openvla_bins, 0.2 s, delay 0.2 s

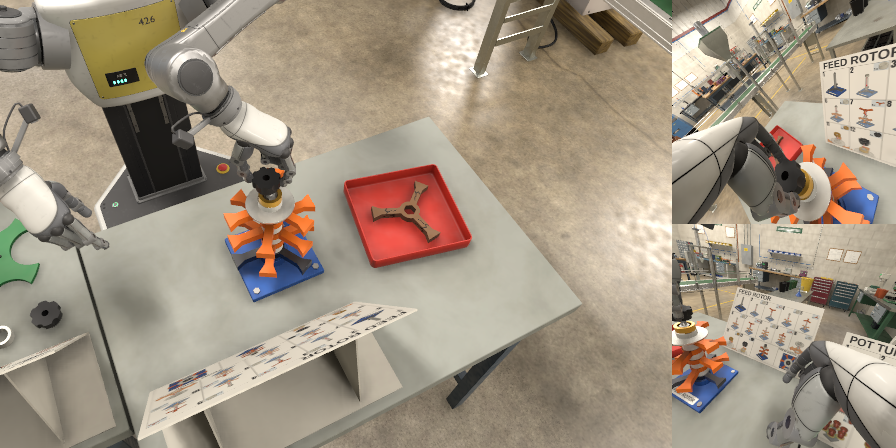R -405 5 896, 30 33 90, 53 72 -44, 39, tips 12 13 134, 16 89 136, 7 47 80, -11 44 71. L -117 -78 920, -6 56 83, -100 -7 -3, 28, tips 13 -19 134, 17 -76 135, 7 -49 68, -12 -46 60. Base. Camera 997, 6 -56 -83

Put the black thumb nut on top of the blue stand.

128 128 128 128 128 128 96 128 128 128 128 128 128 128 128 128 128 128 128 128 130 131 128 134 138 31 130 127 128 128 128 128 128 128 128 128 128 128 128 128 128
